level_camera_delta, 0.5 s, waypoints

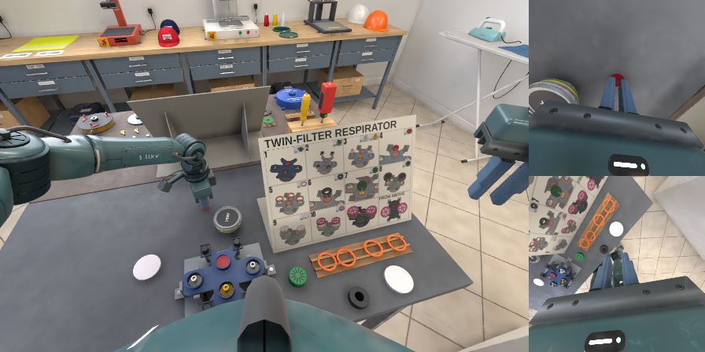R 329 253 222, 0 100 0, 92 0 -38, 18. L -181 550 437, 0 100 0, -42 0 91, 8. Base. Head 0 45. Camera 570, 0 70 71, 100 0 0

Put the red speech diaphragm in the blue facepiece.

L503468493500500500499 B500500500
